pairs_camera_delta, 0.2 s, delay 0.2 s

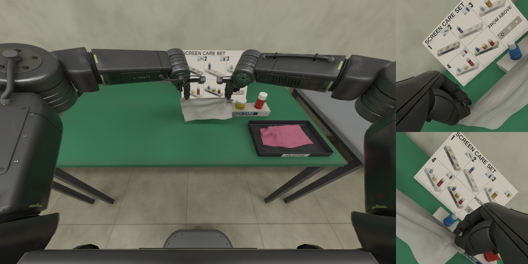R 134 -152 583, -1 64 77, 1 -77 64, 0, tips 12 39 102, 20 49 106, 5 44 102, -9 36 47, -18 35 43. L -50 -154 584, 0 64 77, -1 77 -64, 0, tips 12 -35 103, 19 -45 106, 5 -46 104, -8 -36 47, -18 -35 43. Base. Head 0 49. Camera 535, 0 -66 -75

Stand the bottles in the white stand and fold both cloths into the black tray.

R: position x=+11 y=-5 z=+1 rotation rx=+0.2 ry=+0.1 rz=-0.4 thumb thumb_x=+2 thumb_y=+11 thumb_z=-5 index index_x=-2 index_y=-12 index_z=-4 middle middle_x=+0 middle_y=-1 middle_z=-1 ring ring_x=+0 ring_y=+0 ring_z=+0 little little_x=+1 little_y=-1 little_z=+1 | L: position x=+11 y=-4 z=+1 rotation rx=+0.4 ry=+0.1 rz=-0.1 thumb thumb_x=+2 thumb_y=-14 thumb_z=-6 index index_x=-2 index_y=+10 index_z=-4 middle middle_x=+0 middle_y=+5 middle_z=-2 ring ring_x=+0 ring_y=+0 ring_z=+0 little little_x=+0 little_y=+0 little_z=+0 | base forward=+0 left=+0 turn_left=+0.0
